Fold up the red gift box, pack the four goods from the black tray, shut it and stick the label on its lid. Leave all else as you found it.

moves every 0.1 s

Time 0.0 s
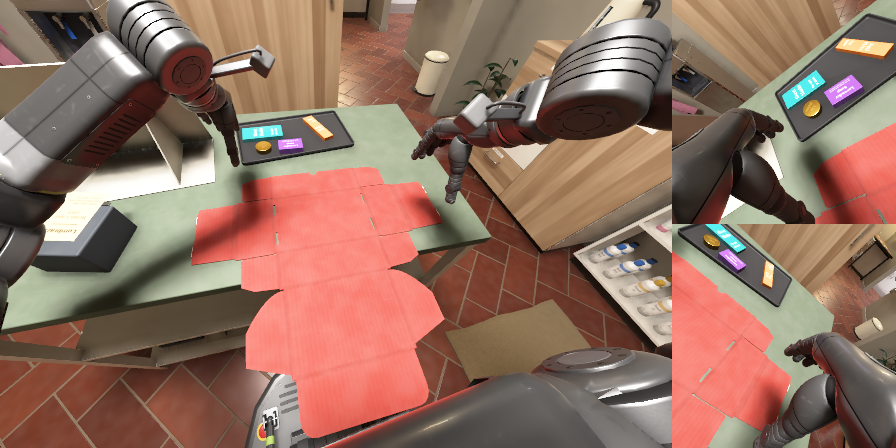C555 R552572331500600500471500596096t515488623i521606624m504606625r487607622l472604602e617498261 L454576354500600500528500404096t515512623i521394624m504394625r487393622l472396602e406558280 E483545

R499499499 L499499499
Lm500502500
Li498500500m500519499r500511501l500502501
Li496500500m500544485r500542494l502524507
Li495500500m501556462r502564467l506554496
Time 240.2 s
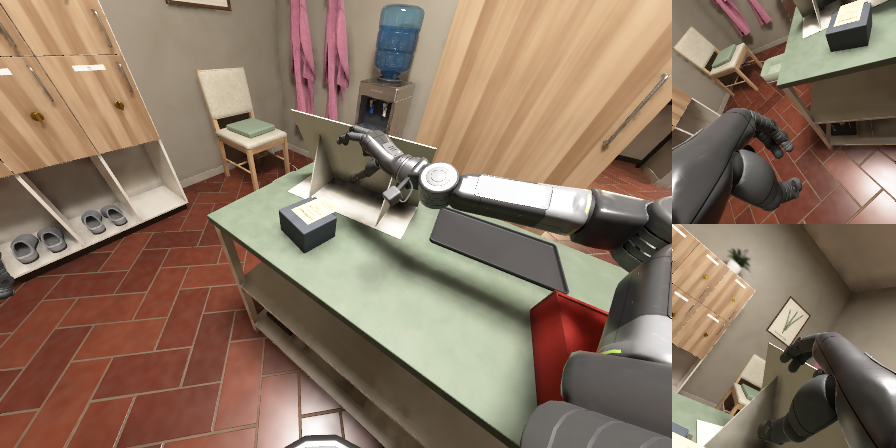C541 R516562384444558560461418542072t515500625i522594626m506580622r490540566l479539560e617544303 L405567284510599499490500401032t515476624i523430625m506430625r490460566l479461560e374546190 E475532

Rt500488498i494511498m500464456
Ri495506498
Ri497502499
Rm501498493
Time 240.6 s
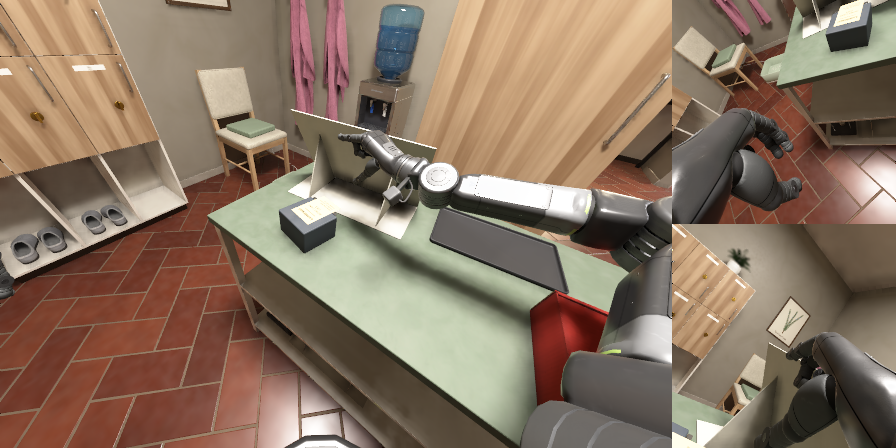C541 R516562384444558560461418542069t515489623i516602625m506544580r490540566l479539560e617544303 L405567284510599499490500401032t515476624i523430625m506430625r490460566l479461560e374546190 E475532

Rt500499500m500500495
hold
hold
R501500498t500509501i500496501
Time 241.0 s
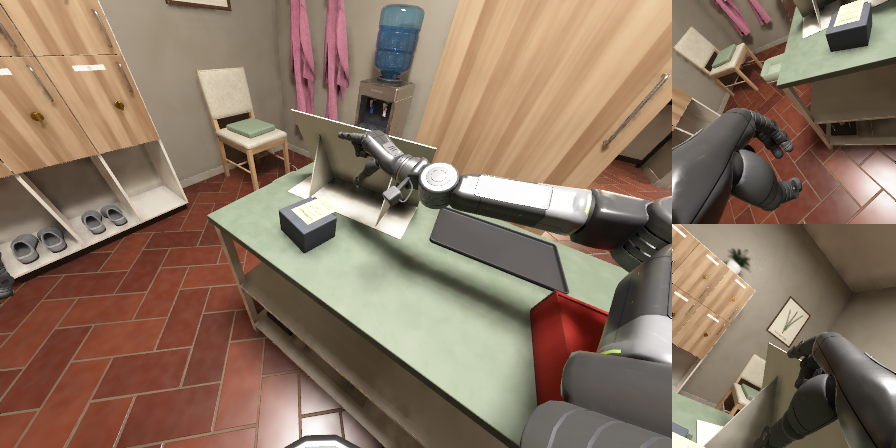C541 R516562384444558560461418542072t515487623i515606624m506544574r490540566l479539560e617544303 L405567284510599499490500401032t515476624i523430625m506430625r490460566l479461560e374546190 E475532

R501503498t500512502i500491502
R501508498t500512501i500489501e501508501
R501512498t500512500i500487500e501510501
R501514498500501500500t500510500i500488500
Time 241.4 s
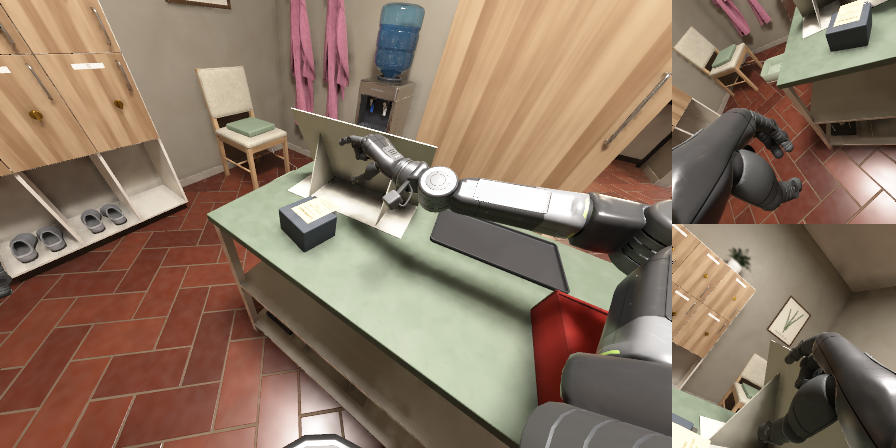C541 R516564383444558560461418542052t515502625i515593625m506544574r490540566l479539560e618546302 L406566283510599499490500401032t515476624i524430625m506430625r490460566l479461560e375545190 E475532

R501513498t500511500i500488500
R501514498t500513500i500487500
R501515498t500512500i500488500
R500515499t500510500i500488500
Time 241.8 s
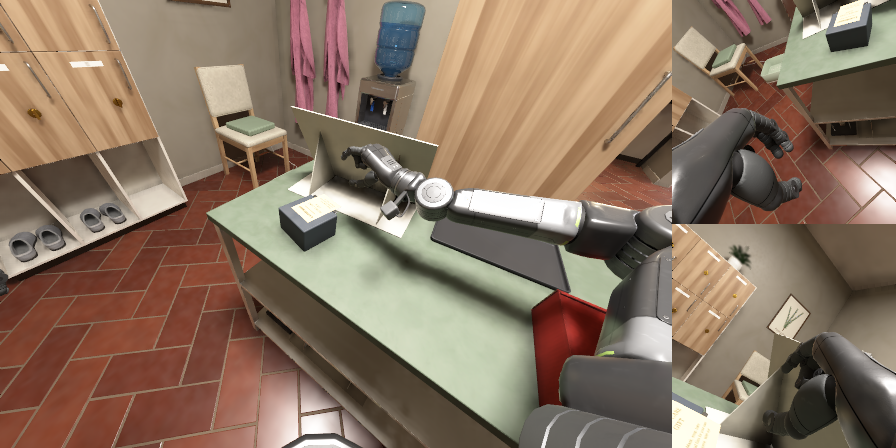C541 R517569382445558560461418542033t515514625i515579625m506544574r490540566l479539560e618548303 L406566283510599499490500401032t515476624i524430625m506430625r490460566l479461560e375545190 E475532

R500515499t500508500i500495500
R500514499500501500500t500502500i500496500
R500514498t500503500
R500514498t500503499i500494499r500500499
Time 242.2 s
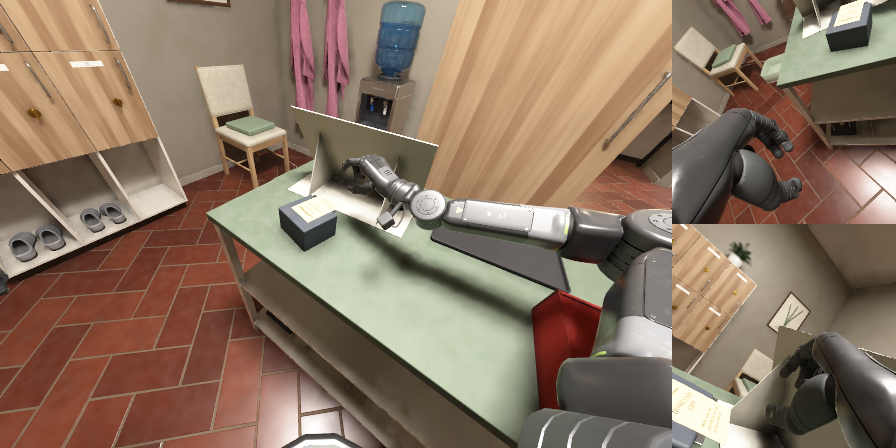C541 R516577382445558561461418543021t515522625i515571625m506544574r490540566l479539560e617550304 L406566283510599499490500401032t515476624i523430625m506430625r490460566l479461560e375545190 E475532

R500514499t500502500i499498500
R500514499t500505499i500495499
R500515499t500499500i499501500
R500515499501501500500i500501500
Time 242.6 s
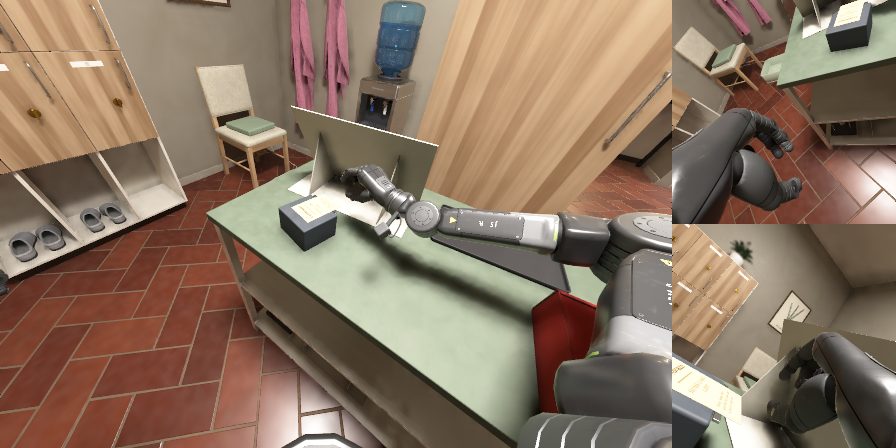C541 R516583382445558561462418543015t515526624i515568625m506544574r490540566l479539560e616553305 L406566283510599499490500401032t515476624i523430625m506430625r490460566l479461560e375545190 E475532

R499515499
R499514500e493501506
R498514500
R498513500
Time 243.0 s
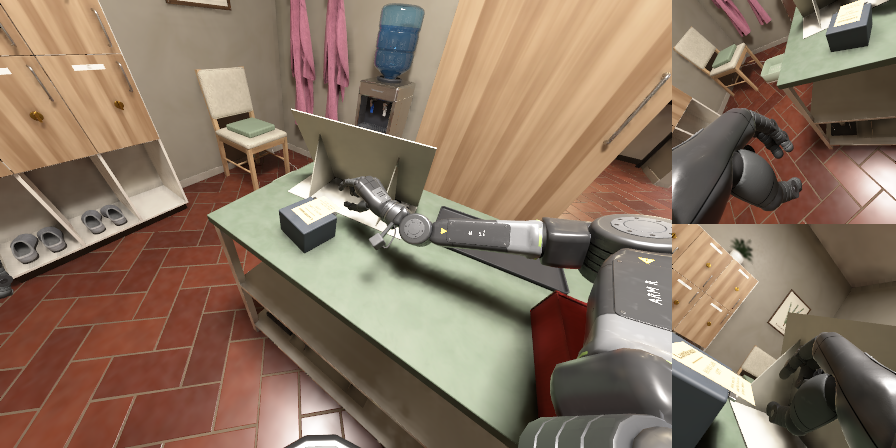C541 R516589383446557562462418543018t515524624i515570625m506544574r490540566l479539560e614554307 L406567284510599499490500401032t515476624i523430625m506430625r490460566l479461560e375545190 E476532

R498515500
R498508501500501500500
hold
hold
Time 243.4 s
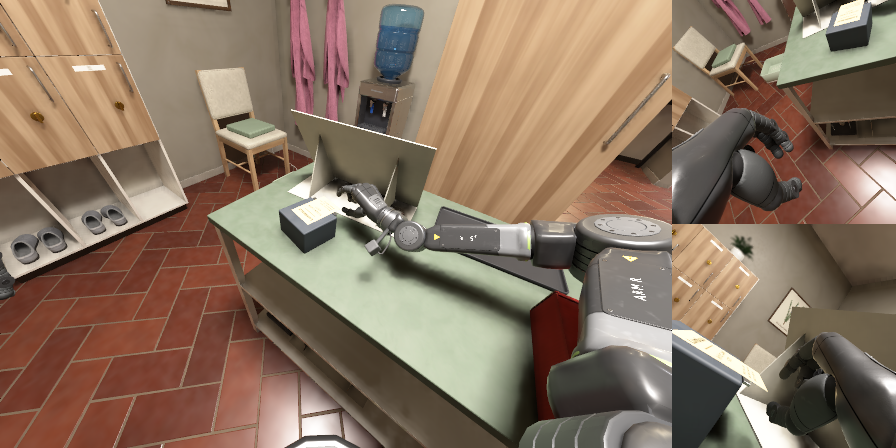C541 R515595384446557562462418543018t515524624i515570625m506544574r490540566l479539560e612556309 L405567284510599499490500401032t515476624i523430625m506430625r490460566l479461560e374546190 E475532

hold
hold
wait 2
L500500499
hold
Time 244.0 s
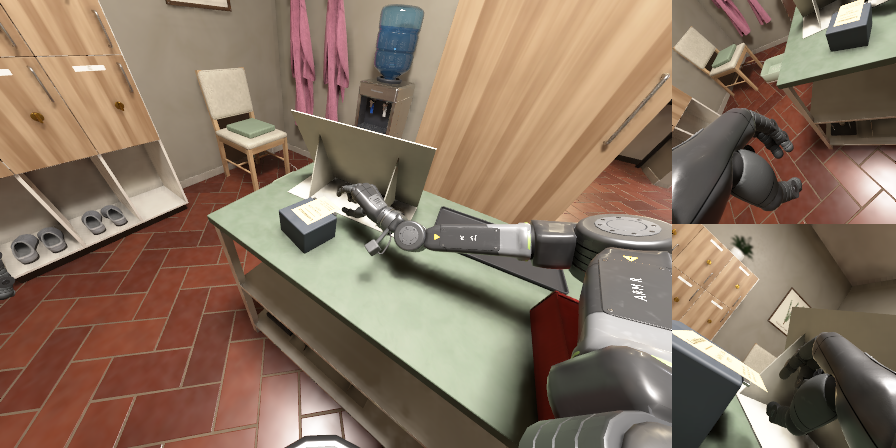C541 R515595384446557562462418543018t515524624i515570625m506544574r490540566l479539560e612556309 L405568284510599499490500401032t515476624i523430625m506430625r490460566l479461560e374546190 E475532

L500499499
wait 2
R497500496t500505500i499496500
R493501492
R490502490i500496500
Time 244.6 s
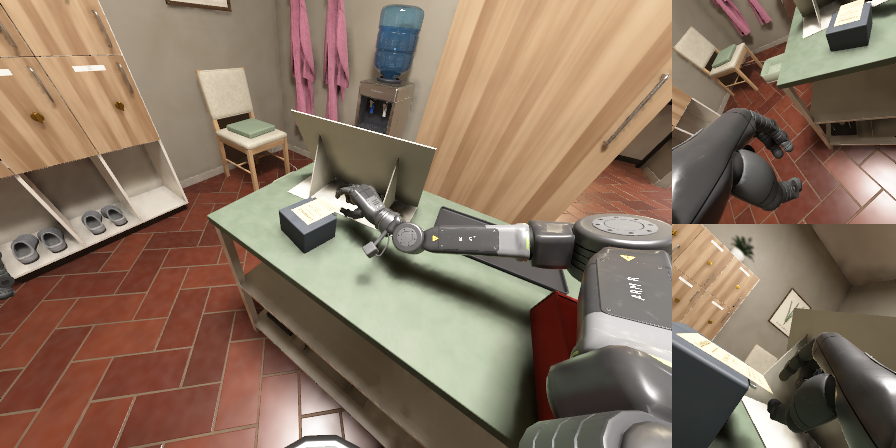C541 R513595382446557562462418543013t515528624i515567625m506544574r490540566l479539560e612556309 L405567284510599499490500401032t515476624i523430625m506430625r490460566l479461560e374546190 E475532

R489502490t501503499i501497499
R490501491t501509498i502490498m500500498r500500498l500500498
R491500491t500503500i500496500m500500501r500500501l501500500
R495499494t500503499i500497499m501500500r500501500
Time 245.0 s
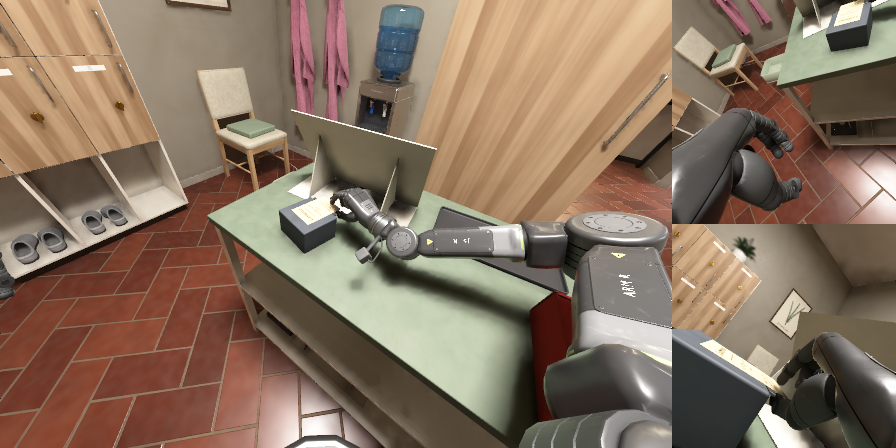C541 R509596379446557562462418543003t516534623i516560624m506544573r490540565l479539558e610557311 L405567284510599499490500401032t515476624i524430625m506430625r490460566l479461560e375546190 E475532

Rt499496501i499503501m500500502r500500501l500500501
Rt500501500i500498500m500500501
Rt501507498i501492498m500500497r500500497l500500498
Rt500502501i500499501m500499500r500500501l501500500
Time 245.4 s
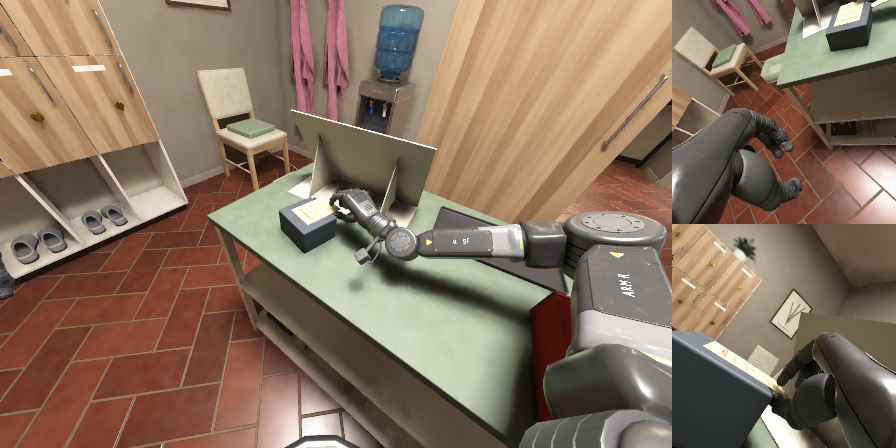C541 R509596378446557562462418543000t516536623i516557624m506544573r490540564l479539558e610557311 L405567284510599499490500401032t515476624i523430625m506430625r490460566l479461560e374546190 E475532

Rt500501501i500499501m500500501r500500501l500500501
Rt499499502i499501502m500500502
Rt499502501i500496501
Rt499504500i500495500
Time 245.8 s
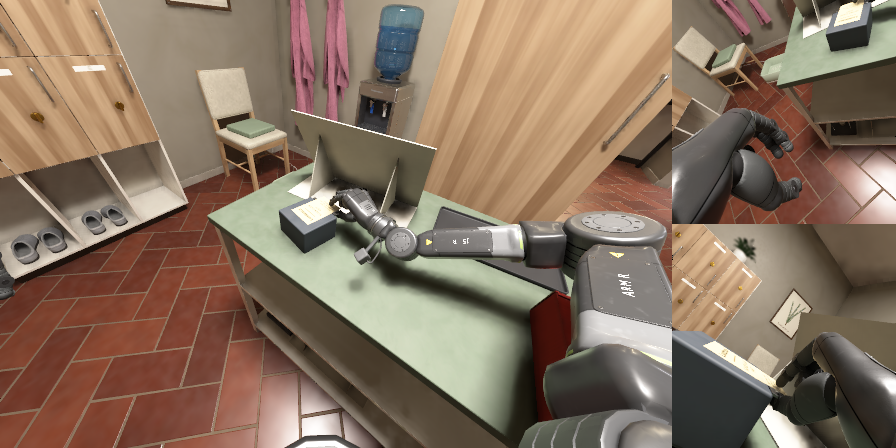C541 R509596378446557562462418543000t515536625i516557626m506543574r490540566l478539560e610557311 L405567284510599499490500401032t515476624i523430625m506430625r490460566l479461560e374546190 E475532

Rt500505500i501493500
Rt500505500
Rt500505500i500498499
Rt500503499i501494498
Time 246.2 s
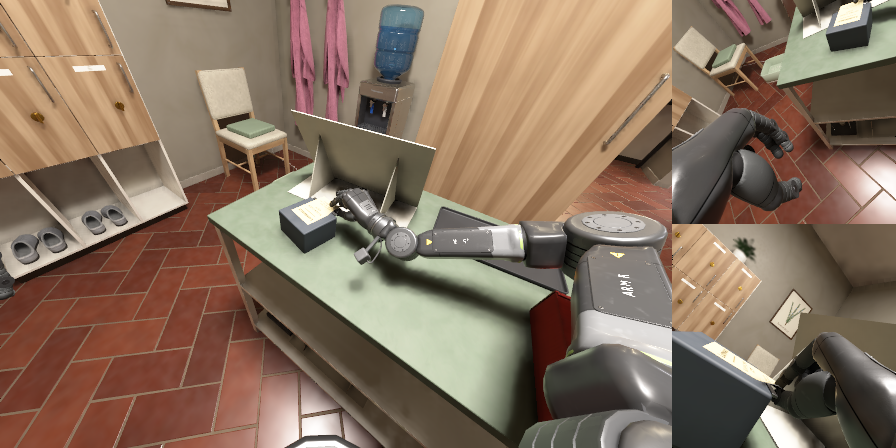C541 R509596378446557562462418543000t515540625i516555626m506543574r490540566l478539560e610557311 L405567284510599499490500401032t515476624i523430625m506430625r490460566l479461560e374546190 E475532

Rt501511496i502486495m500500497r500500498l501500498
Rt502517492i504478491r500500497
Rt502519491i504477489m500500497l501500497
Rt502519491i504476489m500500497r500500497l501500497
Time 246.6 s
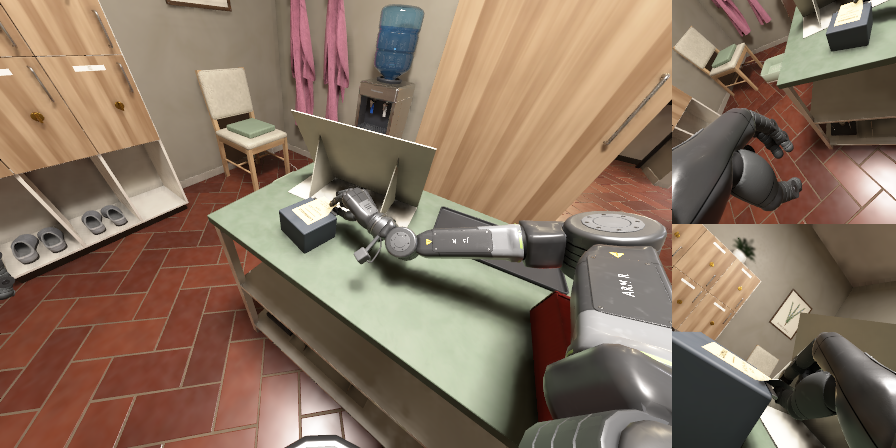C541 R509596379446557562462418543000t515543623i517553626m506544572r490540564l479539558e610557311 L405568284510599499490500401032t515476624i523430625m506430625r490460566l479461560e375546190 E475532

R501499498t502518492m500500497r500500497
R501495498m500500497r500500497l501500498
R500490497t502517493m500500497r500500497l500500498
R500487497m500500497l500500498
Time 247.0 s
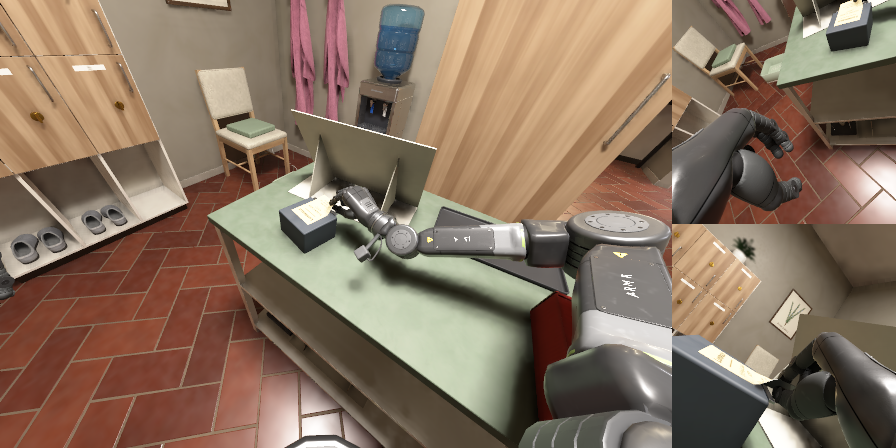C541 R509593378446557562462418543000t515543623i518552626m506544567r490540560l479539555e610556311 L405567284510599499490500401032t515476624i523430625m506430625r490460566l479461560e375546190 E475532

R501485498m500500497r500501497l500500498e504492497
R500480497e504489497
R499474496m500500497r500501498l500501498
R497471496
